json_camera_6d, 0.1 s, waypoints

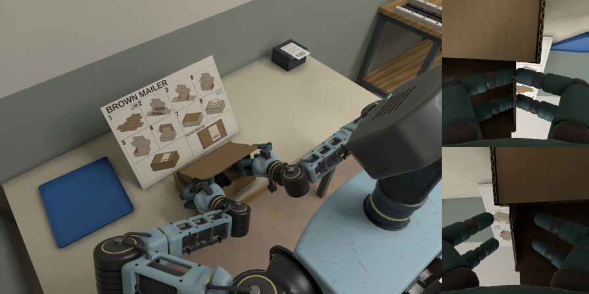R 79 24 1055, -54 -30 78, -81 42 -40, 44, tips 19 -31 115, 19 29 114, -19 29 114, -19 -29 114. L -86 115 986, -57 -29 77, -77 52 -37, 0, tips 19 6 107, 19 -7 107, -19 -7 108, -19 6 108. Base. Camera 1720, -2 -66 -75
{"right": {"position": [0.079, 0.024, 1.055], "rotation": [0.207, 0.855, 0.476, -0.814, 0.421, -0.401], "gripper": 0.044, "thumb": [0.019, -0.031, 0.115], "index": [0.019, 0.029, 0.114], "middle": [-0.019, 0.029, 0.114], "ring": [-0.019, -0.029, 0.114]}, "left": {"position": [-0.086, 0.115, 0.986], "rotation": [0.294, 0.806, 0.514, -0.771, 0.518, -0.372], "gripper": 0.000, "thumb": [0.019, 0.006, 0.107], "index": [0.019, -0.007, 0.107], "middle": [-0.019, -0.007, 0.108], "ring": [-0.019, 0.006, 0.108]}, "base": [0.000, 0.000, 0.000]}

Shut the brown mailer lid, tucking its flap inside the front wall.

{"right": {"position": [0.098, 0.033, 1.020], "rotation": [0.211, 0.854, 0.475, -0.816, 0.422, -0.396], "gripper": 0.058, "thumb": [0.019, -0.038, 0.119], "index": [0.019, 0.037, 0.119], "middle": [-0.019, 0.037, 0.119], "ring": [-0.019, -0.037, 0.119]}, "left": {"position": [-0.086, 0.115, 0.986], "rotation": [0.293, 0.808, 0.510, -0.774, 0.514, -0.370], "gripper": 0.000, "thumb": [0.019, -0.004, 0.099], "index": [0.019, 0.008, 0.094], "middle": [-0.019, 0.009, 0.093], "ring": [-0.019, -0.009, 0.093]}, "base": [0.000, 0.000, 0.000]}
